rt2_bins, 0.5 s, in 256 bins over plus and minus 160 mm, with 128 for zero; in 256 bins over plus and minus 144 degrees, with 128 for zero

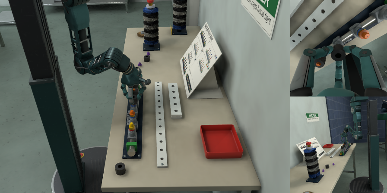R 267 -166 127, 0 0 -100, -98 -21 0, 33, tips 0 -25 152, 21 12 152, -22 13 152. Base. Camera 138 -1230 895, 14 80 -58, 98 -20 -3

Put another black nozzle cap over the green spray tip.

0 128 127 118 128 128 128 223 128 128 128 128 128 128 128 128 128 128 128 128
